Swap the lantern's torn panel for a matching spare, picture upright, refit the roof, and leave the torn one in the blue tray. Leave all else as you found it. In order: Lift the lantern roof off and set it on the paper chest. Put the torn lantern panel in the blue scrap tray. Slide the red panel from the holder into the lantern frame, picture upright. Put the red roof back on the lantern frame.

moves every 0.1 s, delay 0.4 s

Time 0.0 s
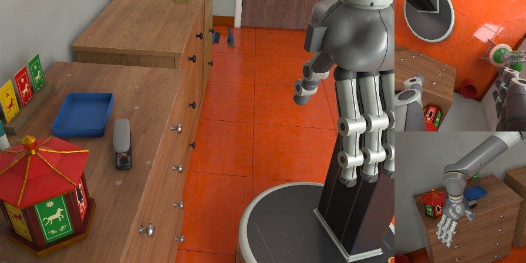C537 R548581364500600500526500403152t500408676i530590678m500590678r470590678e575465447

hold
B502500495
B505500482
B510500465
R497500501 B515499450
B519499440
R498500501 B520499437
R500500501 B519499437
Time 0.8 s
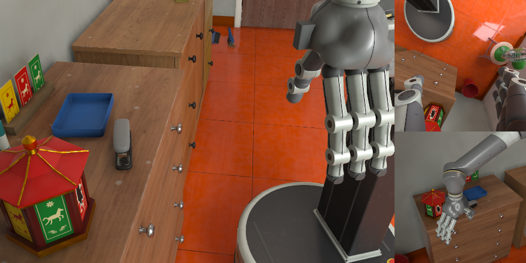C537 R543581366500600500523500403152t500408676i530590678m500590678r470590678e574465448

B517499442
B514499454
B510500469
R502500499 B504500486
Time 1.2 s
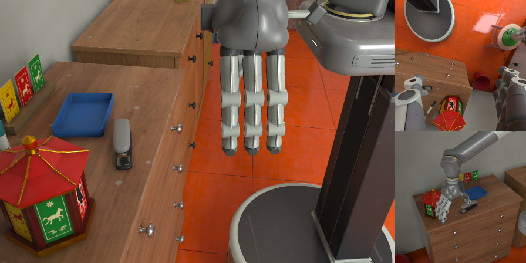C537 R514581380500600500504500400152t500408676i530590678m500590678r470590678e560465454

R503499498
hold
R500500500
hold
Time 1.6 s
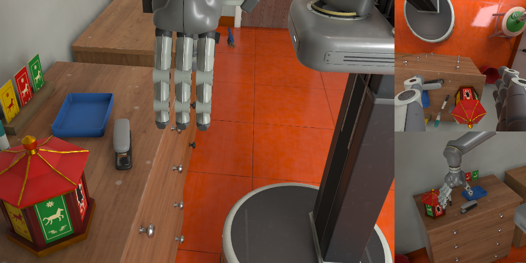C537 R496581392500600500492500400152t500408676i530590678m500590678r470590678e550465461

hold
hold
R493501499500503500500t500506500i500494500m500494500r500494500
R483502498499507500500t500512500i500488500m500488500r500488500
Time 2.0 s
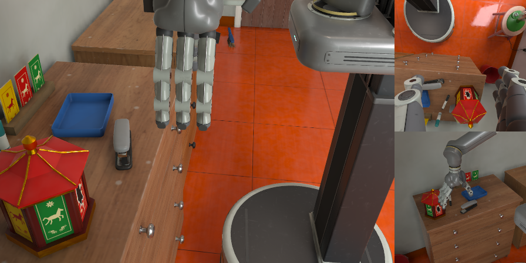C537 R497581392500600500492500400152t500408676i530590678m500590678r470590678e550465461

R472502497498512500500i500489500m500489500r500489500
R465503496498516500500t500510499i500490499m500490499r500490499
R460504495498517501500t500508499i500490499m500490499r500490499
R458504494498518501500t500507500i500489500m500489500r500489500
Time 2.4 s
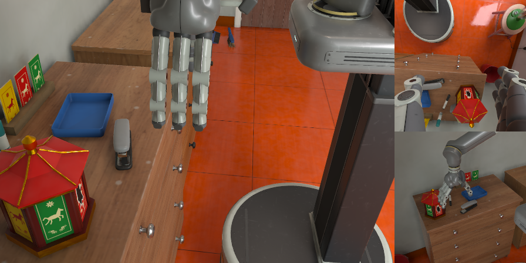C537 R495581392500600500489500401152t500411677i530587679m500587679r470587679e550466461

R458504494498518501500t500506500i500488500m500488500r500488500
R458504495498518502500t500507500i500488500m500487500r500487500
R458504494498518502500t500507500i500488500m500488500r500488500
R458504494498518502500t500508499i500488500m500488500r500488500
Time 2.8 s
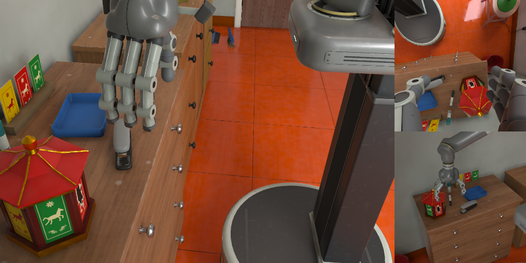C537 R479583389499600497465497406125t500423676i530572678m500572678r470572678e541470457

R459504494498518502500t500509499i500488500m500488500r500488500
R459504494498518502500t500510500i500488500m500488500r500488500
R459504495498518502500t500510500i500488500m500488500r500488500
R459504495499518503500t500511500i500488500m500488500r500488500
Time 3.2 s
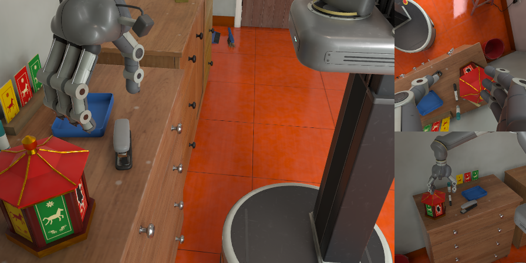C537 R460584387497600495440495420104t500430676i530558678m500558678r470558678e532478452

R461506495499516503500t500511500i500488500m500488500r500488500
R467508495499514502500t500510500i500490500m500495500r500495500
R479512497499509502500t500512500i500495500m500495500r500495500
R490514499499504502500t500512500i500496500m500496500r500496500
